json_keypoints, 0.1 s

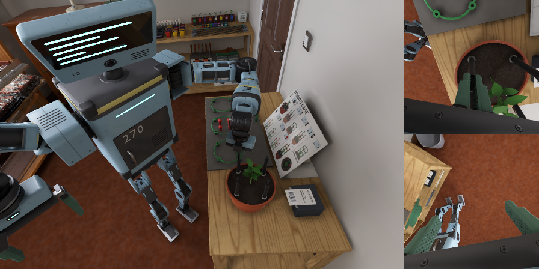R 374 -375 558, 3 0 -100, 0 -100 0, 110. L 407 234 238, -1 0 -100, 94 34 0, 7. Base. Camera 730 -242 973, -53 45 -72, 71 70 -9
{"right": {"points": [370.4, -375.5, 678.0, 374.4, -310.4, 558.1, 374.3, -440.4, 558.0]}, "left": {"points": [407.7, 233.1, 358.2, 419.6, 238.2, 238.2, 394.6, 229.1, 238.3]}, "base": [0.0, 0.0, 0.000]}

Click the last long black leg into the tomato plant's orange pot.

{"right": {"points": [370.5, -375.7, 678.4, 374.5, -310.6, 558.5, 374.4, -440.6, 558.4]}, "left": {"points": [408.3, 232.6, 363.2, 427.4, 240.2, 243.2, 388.3, 225.8, 243.3]}, "base": [-0.1, 0.0, 0.000]}
